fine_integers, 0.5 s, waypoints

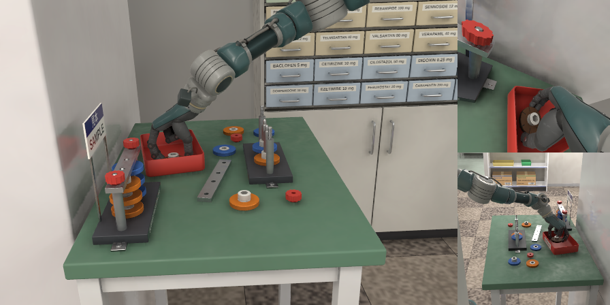R 701 -4 19, -1 -1 -100, 97 -23 -1, 52, tips 15 10 124, 24 76 125, 6 77 125, -10 42 56, -22 42 51. Camera 451 920 406, 12 -92 -37, -99 -12 -3
70135,-370,1858,-24640,-19456,196,5161,1510,993,12434,2416,7592,12507,641,7715,12511,-1011,4157,5640,-2180,4156,5144

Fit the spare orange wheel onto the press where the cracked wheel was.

69234,-2148,7188,-23347,-20987,211,7368,1505,240,12443,2419,9129,12511,641,9148,12514,-1006,4034,6210,-2184,3990,5505
